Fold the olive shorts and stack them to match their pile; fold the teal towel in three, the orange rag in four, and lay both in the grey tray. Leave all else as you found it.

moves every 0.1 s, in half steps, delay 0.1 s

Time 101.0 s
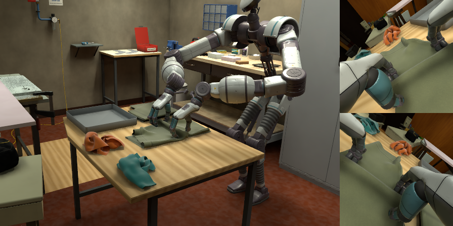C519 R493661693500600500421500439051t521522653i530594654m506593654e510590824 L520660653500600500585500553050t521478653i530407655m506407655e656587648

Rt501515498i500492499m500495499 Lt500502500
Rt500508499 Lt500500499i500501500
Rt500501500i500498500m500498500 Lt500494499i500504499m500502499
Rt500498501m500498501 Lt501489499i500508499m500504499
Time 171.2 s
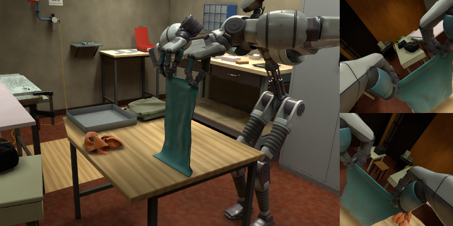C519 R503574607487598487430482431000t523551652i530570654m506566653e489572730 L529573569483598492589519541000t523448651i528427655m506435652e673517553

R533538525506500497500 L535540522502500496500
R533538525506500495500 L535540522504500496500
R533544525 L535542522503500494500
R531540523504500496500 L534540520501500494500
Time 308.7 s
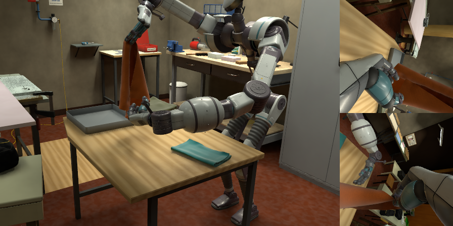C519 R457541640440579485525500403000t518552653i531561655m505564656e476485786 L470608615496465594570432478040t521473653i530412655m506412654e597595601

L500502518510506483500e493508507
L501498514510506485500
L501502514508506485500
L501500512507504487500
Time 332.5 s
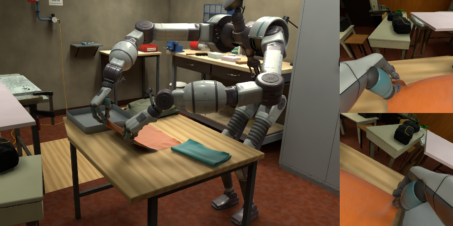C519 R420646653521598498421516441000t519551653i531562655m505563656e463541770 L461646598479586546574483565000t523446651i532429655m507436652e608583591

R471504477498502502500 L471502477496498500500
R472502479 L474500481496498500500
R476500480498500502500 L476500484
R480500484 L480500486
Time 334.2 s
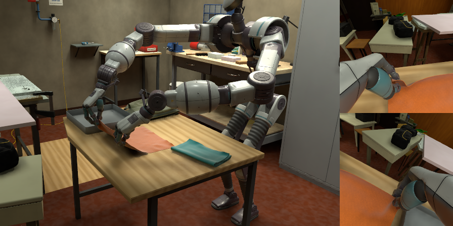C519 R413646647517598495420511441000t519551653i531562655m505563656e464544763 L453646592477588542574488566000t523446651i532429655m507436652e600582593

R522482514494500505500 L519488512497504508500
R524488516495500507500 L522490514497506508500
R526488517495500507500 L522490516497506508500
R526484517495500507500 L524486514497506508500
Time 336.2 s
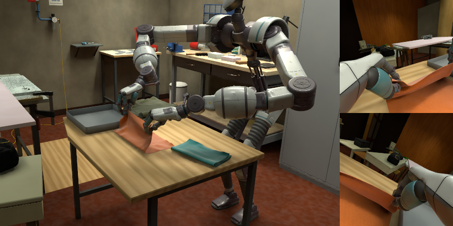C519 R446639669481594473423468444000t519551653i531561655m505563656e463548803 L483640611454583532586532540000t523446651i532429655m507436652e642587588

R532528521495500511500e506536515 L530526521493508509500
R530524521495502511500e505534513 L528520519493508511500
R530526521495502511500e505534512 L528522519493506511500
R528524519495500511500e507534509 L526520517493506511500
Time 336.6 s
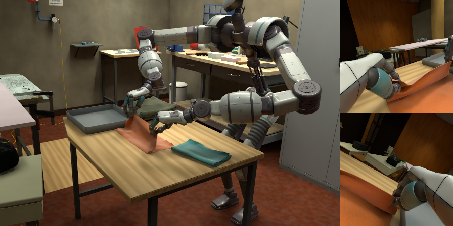C519 R453644673473591470426460446000t519551653i531561655m505563656e464555806 L489645615450582529585540534000t523446651i532429655m507436652e649591590

R528522517495500511500e507530507 L524518518493504509500
R526522517495502509500e507528505 L524518516495504509500
R524522516495502509500e506530503 L522518516495504509500
R524522514497500508500e506530503 L519518512495504509500
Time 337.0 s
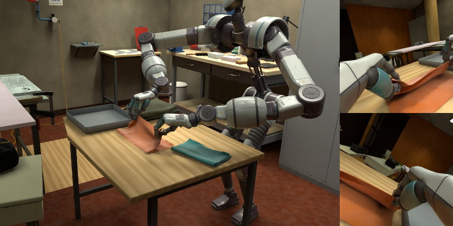C519 R458648676467588466428453448000t519551653i531561655m505563656e466561808 L494648618446579527583547529000t523446651i532429655m507436652e656597594

R521520512497500508500t506533485e504524504 L519518512495504507500
R519518512497502508500e504522500 L519516510495504507500
R517516512497502506500e506522497 L517514512497504506500
R515514510497500506500e504518504 L513514511497502506500
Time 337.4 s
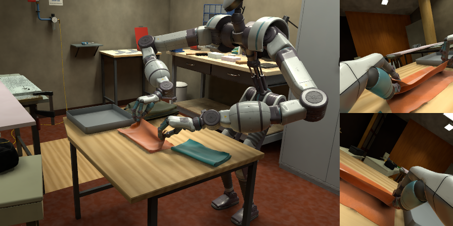C519 R463652679461585465431448450000t519551653i531561655m505563656e467567809 L498652620442578526582552525000t523446651i532429655m507436652e661602597

R509508505 L509508505
hold
hold
hold
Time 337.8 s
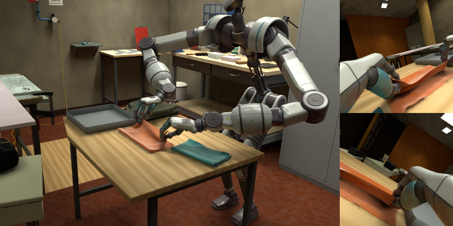C519 R464653680459584464432446450000t519551653i531561654m505563656e467569809 L499653621441577525580555524000t523446651i532429655m507436652e664605600

hold
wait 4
R504504502498500502500 L502504502
R506510503 L505508506498500502500
R509514507496500504500 L507512507496498502500
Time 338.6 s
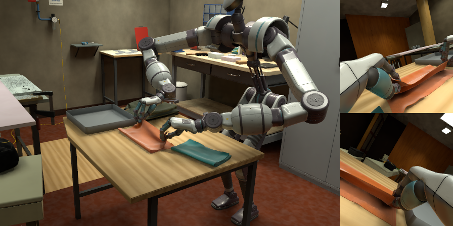C519 R465654680459584463433445450000t519551653i531561654m505563656e467570809 L499654621441577525580555524000t523446651i532429655m507436652e664605600

R509514507494500505500 L507512507496498502500
R511518507496500504500 L509514505496498504500
R511518507496500504500 L509514505496498504500
R511514505496500504500e503512494 L509514505
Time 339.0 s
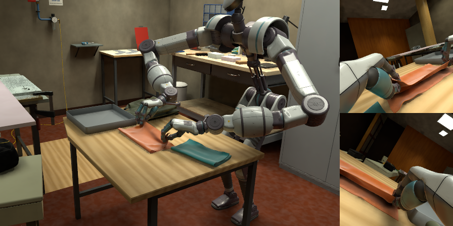C519 R467657682456581461434442452000t519551653i531561654m505563656e469574810 L501656623439576522579557523000t523446651i532429655m507436652e666610604

R509512505 L505508506498500502500
R502508502498500502500 L504506502498500502500
R500504502
hold
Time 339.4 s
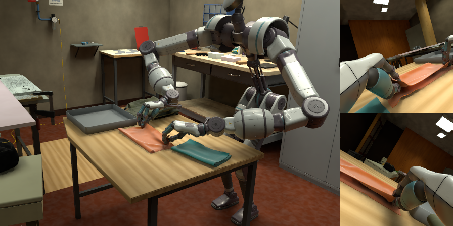C519 R468660682455580460436440453000t519551653i531561654m505563656e469576809 L502658623437575521578559523000t523446651i532429655m507436652e668613607

hold
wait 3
R496498496 L494498499
R491496493t505527489i498483492m502491494 L491496495t501483493i497518493m500503499
R494496497502500498500t504512496i499498499m501498497 L496494496500500498500t499499499i498507497m499496501
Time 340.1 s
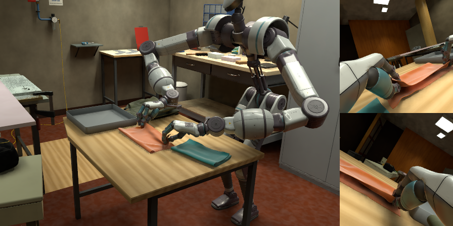C519 R467659682455580460436440453000t519551653i531561654m505563656e469576809 L501658623437575521578559523000t523446651i532429655m507436652e668613607

R500494502t503496500i500507500m501507499 L504494500498498496500t499514502i498495499m499487502
R506492503504500498500t504490500i501511501m500510499 L508492503498498496500t499517502i499493499m499485502
R506494503504500496500t504485500i501516499m501514499 L509494505500498496500t499517502i499491500
R506494503504500496500m500510500 L506492503500498496500t500507501i500496501m500496501
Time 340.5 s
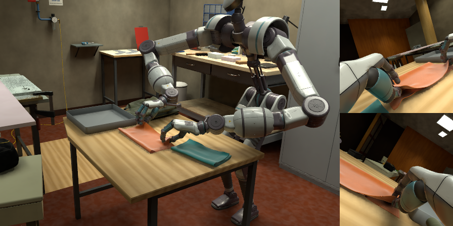C519 R468658682456581462435442452006t521545653i529571655m506572654e469575809 L502656623439577520579557523015t522459653i530424654m505423654e668612606

R506494503504500496500t500501500i500500499m500499500 L506494503499498494500
R506492503t500502500i500498500m500498500 L506492503i500499500m500499500
R504492504502500496500t500498500i500502500m500503500 L506492503500500496500
R504492504504500496500t500493500i500507500m500507500e496486498 L508492503497500494500t500503500i500496500m500497500
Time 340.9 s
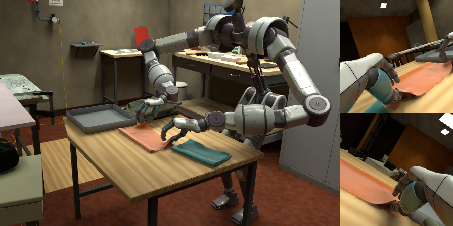C519 R469657683458583463433445451015t522540653i530576654m506576654e469573810 L504655624441579519580555524022t522464653i530421655m506420655e669610605

R504490502504500496500t500498500i500501500m500501500 L508490503497498494500t500501500i500498500m500499500
R506492501504500496500t500498500i500502500m500502500 L508492503500498496500t500504500i500496500m500496500e503484490
R506492503t500498500i500502500m500502500 L506492503500498496500t500501500i500499500m500499500e501484490
R504490504502500496500t500494500i500506500m500506500 L506490503499498494500t500504500i500496500m500496500e501484490
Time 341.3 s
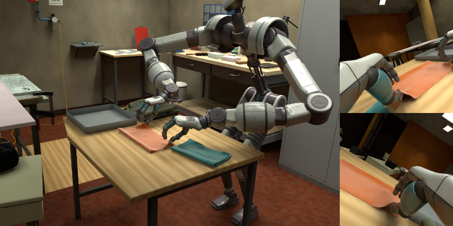C519 R470655683461585465431448450025t522536653i530581654m506581654e468571811 L505653624444581517582552524029t521466653i530417655m505417655e669607603

R502490504504500496500t500493500i500507500m500507500 L506490503499500494500t500506500i500495500m500495500
R500480502507498493500 L508480497497500492500
R500470500511494491500 L507470493497498486500t500503500
R498456498513492489500e491444509 L509458489496498480500
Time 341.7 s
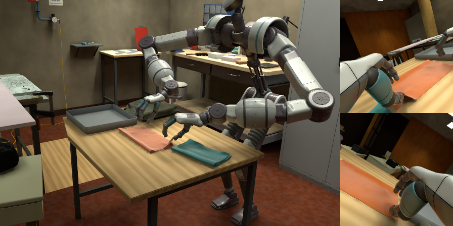C519 R471652684465588468430453447039t522529653i530588654m506588654e468568812 L507650624448584516584548524039t521472653i530412655m505412655e669603600

R496450496515492488500t500499500e490438505 L511454487496500478500
R496448496517490486500e492434505 L512452485497500476500
R498450498519490486500e493434507 L513454487497498476500
R498454498515492486500e494438505 L511458489496498478500
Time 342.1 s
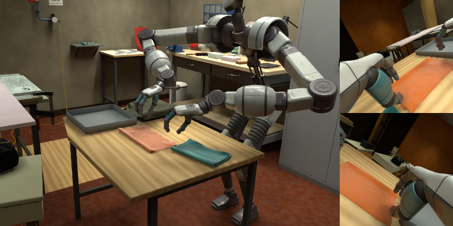C519 R470642684475594476430465438040t521528653i530588654m506588654e466556814 L510641621462591513591535524040t521472653i530412655m505412655e666590592

R500462498511492489500 L509466491496500482500
R498476500507496493500 L506478495
R500492500 L502492498500500496500
hold
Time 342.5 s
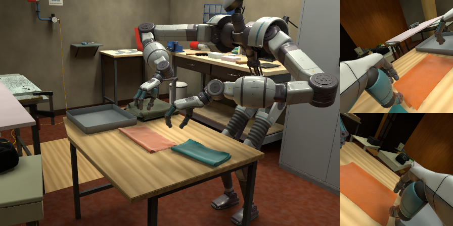C519 R470635684482597482431474433040t521528653i530588654m506588654e465546814 L512635620471595511594526524040t521472653i530412655m505412655e664583589

L498500500
hold
Re503518508
Re508542517
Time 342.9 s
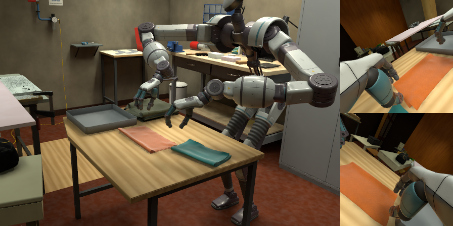C519 R470635684482597482431474433040t521528653i530588654m506588654e465546814 L512635620471595511594526524040t521472653i530412655m505412655e664583588

Re509548525
R498500500e510548521
Re510548521
Re512548519
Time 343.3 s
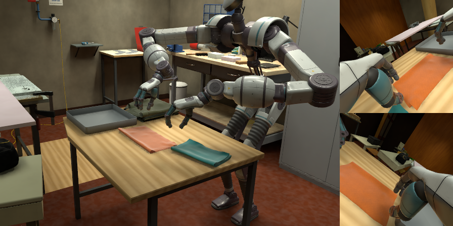C519 R470635684482597482430474433040t521528653i530588654m506588654e467554818 L512635620471595511594526524040t521472653i530412655m505412655e664583588

Re514550517
Re514548517
Re514546519
Re516546514
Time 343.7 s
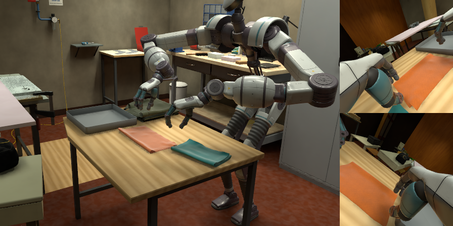C519 R470635684482597482430475433040t521528653i530588654m506588654e469564822 L512635620471595511594526524040t521472653i530412655m505412655e664583588

Re515546512
Re517548512
Re517546512
Re519546510
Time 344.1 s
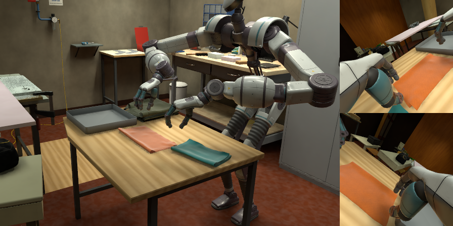C519 R470635684482597482430475433040t521528653i530588654m506588654e473574824 L512635620471595511594526524040t521472653i530412655m505412655e664583588

Re519548508
R500500500500500502500e521548508
Re521548506
Re523546506
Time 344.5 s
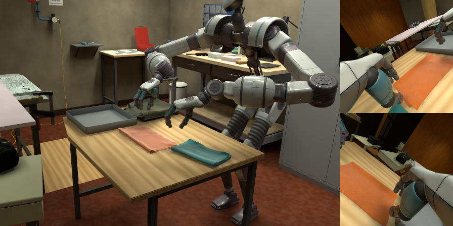C519 R470635684482597482431474433040t521528653i530588654m506588654e477584826 L512635620471595511594526524040t521472653i530412655m505412655e664583589

Re525548505
Re525548503
Re526550501
Re528550501
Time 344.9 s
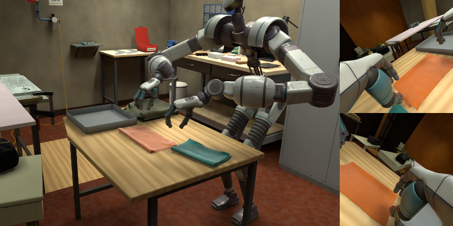C519 R470635684482597482431474433040t521528653i530588654m506588654e482594827 L512635620471595511594526524040t521472653i530412655m505412655e664582589

Re530548499
Re530550497
R500500500500498500500t500497500i500503500m500503500e526544497 L498502502
R500500498500494500500t500494500i500506500m500506500e514522500 L495508507498498500500
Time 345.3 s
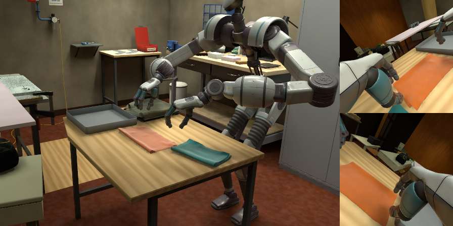C519 R470635684482597482431474433040t521528653i530588654m506588654e488604827 L512635620471595511594526524040t521472653i530412655m505412655e664582589

R499498494502490500500t500491500i500509500m500509500 L491514511494498501500
R497496494502488500500t500489500i500510500m500510500 L490520515492496501500
R499498494502486500500t500488500i500511500m500511500 L490524517492496501500
R499496494502484500500t500489500i500510500m500511500 L490526519492496501500
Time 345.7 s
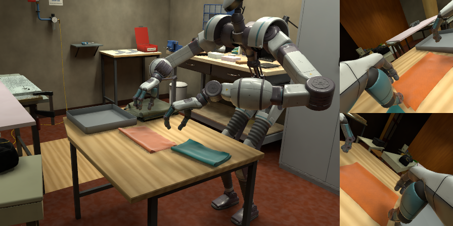C519 R470635683483597482436475427062t521517653i530599654m506599654e489605827 L510639622471595506593527525040t521472653i530412655m505412655e662586590

R499496492504482498500m500507500 L490530519490496499500
R497496492504482498500 L488532519490496499500
R497496492502482498500 L490534517490494501500
R499496492502480498500 L491534513488494501500
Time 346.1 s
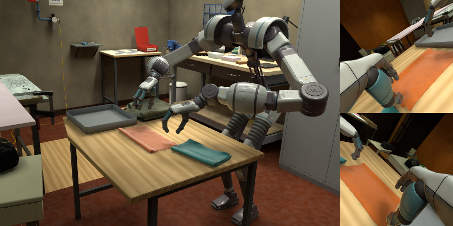C519 R470634681486597482446478419079t521508653i530607654m506608654e486602827 L508645626471596499592529526040t521472653i530412655m505412655e658594592

R499494492504478498500 L495534511490496499500
R499494490504478498500 L497534506492498501500e491522511
R499496490504478498500 L496534504496498500500e495518509
R499496490504478498500 L498532502498498500500e497516510
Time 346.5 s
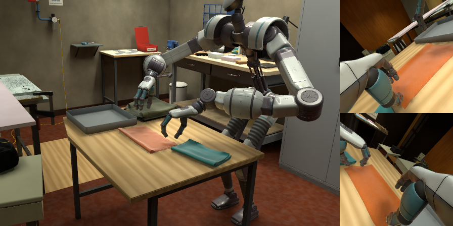C519 R470633679490598483459481411079t521508653i530608654m506608654e484597827 L507652627470595492591531526040t521472653i530412655m505412655e655601596

R499494490504478498500 L498528502
R499494490502478498500 L500524500
R499496490504476498500 L500520500
R499496490504478498500 L500510502
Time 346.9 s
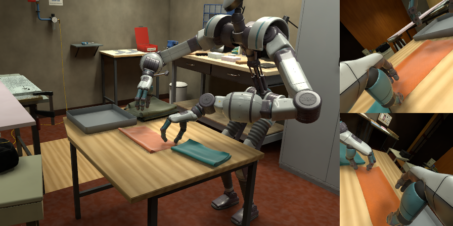C519 R470632677494599484474483405079t521508653i530608654m506608654e481593825 L507658627470595491591531527040t521472653i530412655m505412655e655604598

R497494490504478498500e485478488 L498504500
R497496490504480498500e485480488 L498502496
R499496490502480498500 L495502492
R499498492504482498500 L493502489
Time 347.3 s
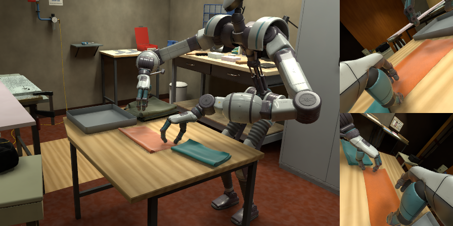C519 R470632675497599487489486402079t521508653i530608654m506608654e478589823 L506659627470595492591531527039t521472653i530412655m505412655e655604598

R499496492504484498500 L493502487t500501500
R499496492502484498500 L493502487
R499496492502486498500 L493502487
R497498494502488500500 L495502488
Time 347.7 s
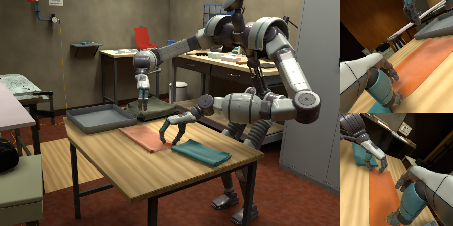C519 R470631674500599488501488401079t521508653i530608654m506608654e476587819 L505659625471595492591531527039t522472653i530412655m505412655e654604597

R499498494502490500500 L495502490
Lt499501500
hold
hold
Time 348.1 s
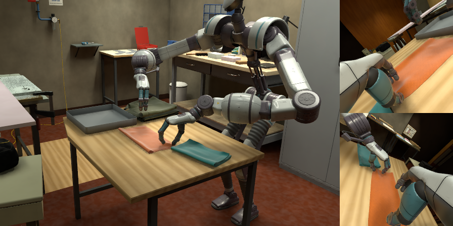C519 R470630673501599489507489401079t521508653i530608654m506608654e475587817 L504659623471595492591530527040t522472653i530412655m505412655e654604597

R499500494502496500500 L500484498t498504500i500497500m500497500
R499502486502490500500 L502464498t498508500i500494500m500494500
R500502480502488500500 L502452498t499510500i500491500m500491500e500474486
R502504478502488500500 L506454497500498498500t500510500i500490500m500490500
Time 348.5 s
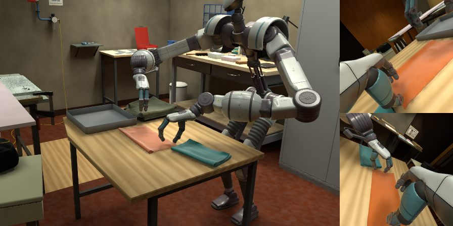C519 R470631671501600490512490401079t521508653i530608654m506608654e474587815 L504654623470595492591531527049t521477653i530408655m505408655e654602596

R501504476502488502500 L515454488502494496500t501510500i500489500m500489500
R501506476502486502500 L524454479503490494500t501510500i500489500m500489500
R501506472502484502500 L537454466503488492500
R503510470502482500500 L546458457503488490500
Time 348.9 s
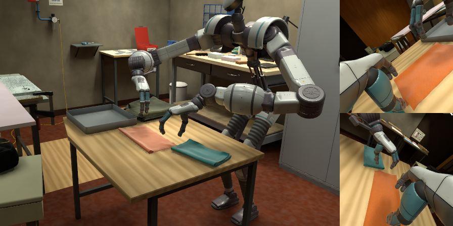C519 R470632666501600492521492403079t521508653i530608654m506608654e473587808 L508644620474596491591528532076t521490653i530394655m505394655e655597593

R505512469504482500500 L551466450503486490500e538446482
R505514469504484502500 L555474448505486489500
R507514467502484502500 L555484450505484491500
R507518469502482502500 L553490454505484491500
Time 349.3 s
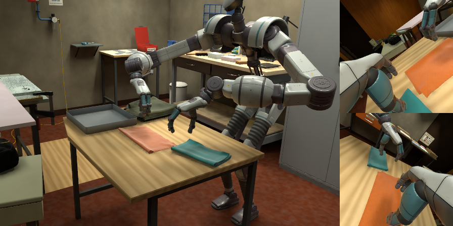C519 R471634660502600495533494406079t521508653i530608654m506608654e472588799 L520638609482598492589520542080t521492653i530392655m505392655e663586590

R505520469502482502500e497502456 L554492456503484494500
R505526469502484500500 L553492454503484494500
R507532471502486500500 L552496456503486494500
R509534473502486502500 L548494459503486494500
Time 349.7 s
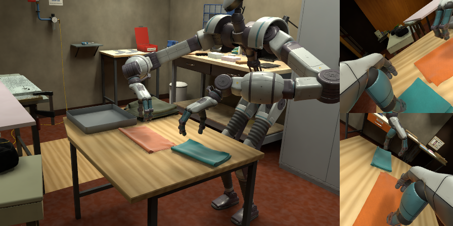C519 R472639653502600496545495411079t521508653i530608654m506608654e472590789 L531636600487599493584515552080t521492653i530392655m505392655e672578589

R506534477502486502500 L546496463503486494500
R506534479500488502500 L545498465503488494500
R506530479500490500500 L541500469503490494500
R504526483500492500500 L533498472502490496500
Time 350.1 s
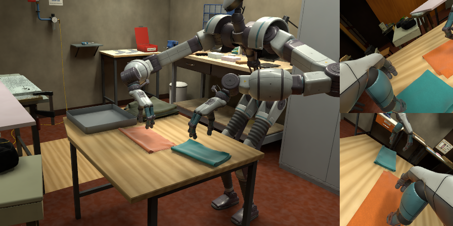C519 R474647648502600497554497416079t521508653i530608654m506608654e474593781 L541636592492599494579510560080t521492653i530392655m505392655e680571589

R503514490 L520498484
R502506498500498502500
hold
hold
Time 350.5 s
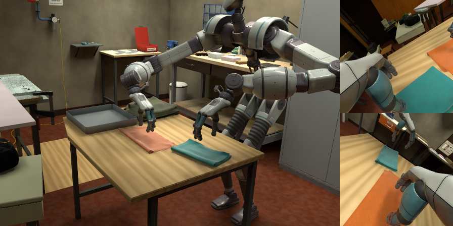C519 R474649647501600497556497417079t521508653i530608654m506608654e475594778 L545635589493600494577509563080t521492653i530392655m505392655e683567590

R501500494506500499500
R505500487510500497500
R508502479514502497500
R506506479516502496500
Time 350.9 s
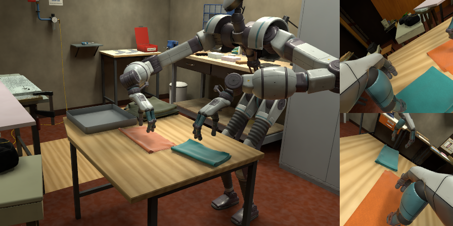C519 R475649645503600502556500417079t521508653i530608654m506608654e474593775 L545635590493600494577509563080t521492653i530392655m505392655e683568590

R501504476518500498500
R499504476518500498500
R497508474518502496500e504478439
R493512477518502496500
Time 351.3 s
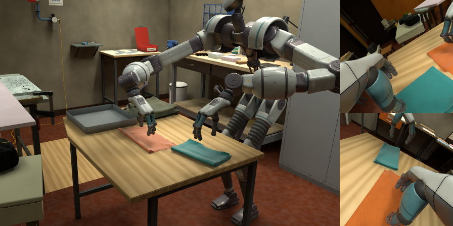C519 R475651641505599515556509418079t521508653i530608654m506608654e475591763 L545635590493600494577509563080t521492653i530392655m505392655e683568590

R492512479516500498500
R492516481514500499500
R490520485
R489526487
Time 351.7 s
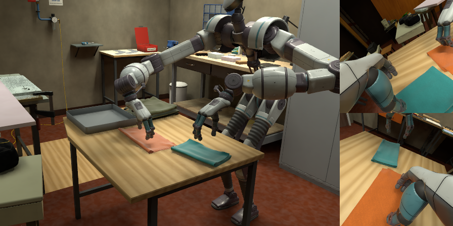C519 R474653637508596525556517419079t521508653i530608654m506608654e477587751 L545635589493600494577509563080t521492653i530392655m505392655e683568590

R489518491
R491506493
R491500493
R489500491
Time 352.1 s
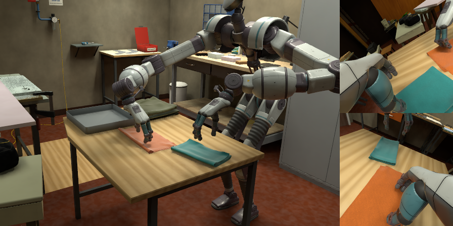C519 R471656635508596526556517419079t521508653i530608654m506608654e479588747 L545635590493600494577509563080t521492653i530392655m505392655e683568590

R489500491500500500500
R489500491
R489500489
R489500489
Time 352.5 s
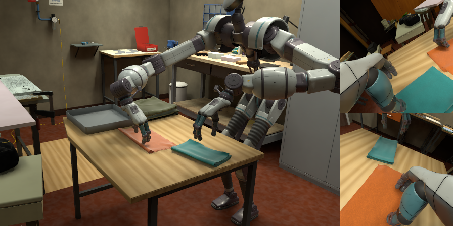C519 R469656633508596526556517419079t521508653i530608654m506608654e480588744 L545635590493600494577509563080t521492653i530392655m505392655e683568590

R489500493
R491500495
R496498496
hold
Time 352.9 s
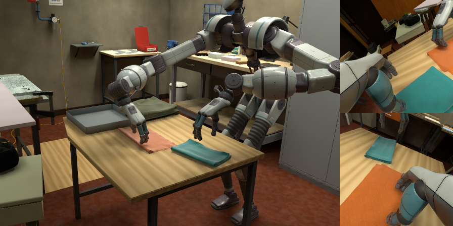C519 R467657632508596526555517419079t521508653i530608654m506608654e481587742 L545635590493600494577509563080t521492653i530392655m505392655e683568590

hold
hold
R500494502498500500500
R500486504494500501500
R503482508492500503500 L500500500
